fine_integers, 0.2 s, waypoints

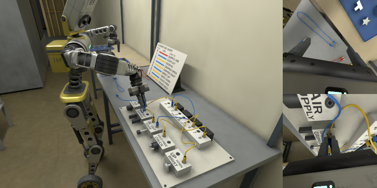R 412 -313 957, 23 -44 -87, 89 46 0, 11. L 260 440 1067, 0 0 -100, 64 77 0, 110. Base. Camera 282 -1122 1491, 12 86 -49, 99 -14 0
41213,-31272,95696,13870,22785,-3708,1102,25993,44024,106692,10700,29531,8,11000,0,0,0

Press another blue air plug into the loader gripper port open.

41222,-31274,95267,13884,22806,-3702,0,26024,43993,106689,10703,29535,11,11000,-3,0,0
